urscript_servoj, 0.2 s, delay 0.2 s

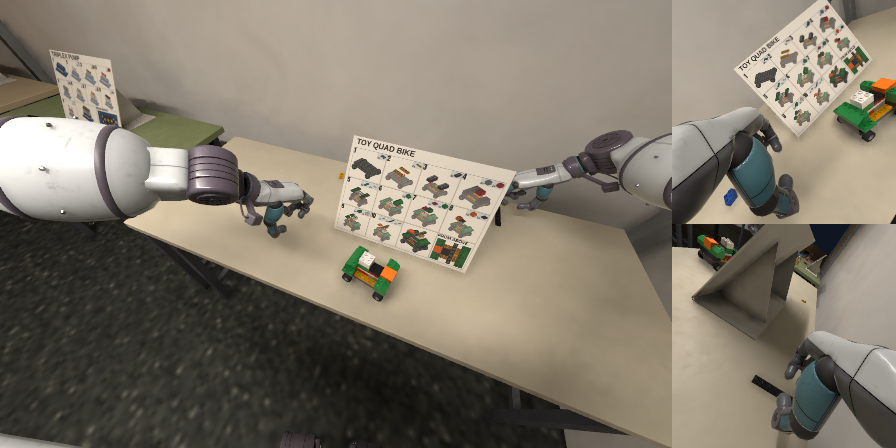R joints 114 54 -110 52 143 -67 -93, 810 -524 54, -1 0 -100, 28 96 0, 14, tips 24 34 134, 26 82 135, 9 55 93. L joints 128 65 -116 132 53 -45 47, 590 169 135, 2 0 -100, -82 58 -2, 26, tips 24 -26 134, 25 -90 135, 9 -54 93. Torso joints 418. Base. Head 6 51. Camera 220 9 605, 63 7 -77, 11 -99 0
servoj([1.9893, 0.9401, -1.9149, 0.9031, 2.4895, -1.1648, -1.6156]) # right
rq_move(225) # right
set_thumb([0.024, 0.034, 0.134]) # right
set_index([0.026, 0.082, 0.135]) # right
set_middle([0.009, 0.055, 0.093]) # right
servoj([2.2341, 1.1328, -2.0269, 2.3032, 0.9183, -0.7787, 0.8244]) # left
rq_move(200) # left
set_thumb([0.024, -0.026, 0.134]) # left
set_index([0.025, -0.090, 0.135]) # left
set_middle([0.009, -0.054, 0.093]) # left
set_torso([0.418])
set_base([0.000, 0.000, 0.0000])
set_head([0.1093, 0.8853])

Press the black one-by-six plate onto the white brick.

servoj([1.9379, 0.9226, -1.8542, 0.8666, 2.4502, -1.1651, -1.6219]) # right
servoj([2.2322, 1.1328, -2.0279, 2.3007, 0.9190, -0.7751, 0.8229]) # left
set_index([0.024, -0.090, 0.135]) # left
set_middle([0.008, -0.054, 0.092]) # left
set_base([0.000, 0.000, -0.0004])
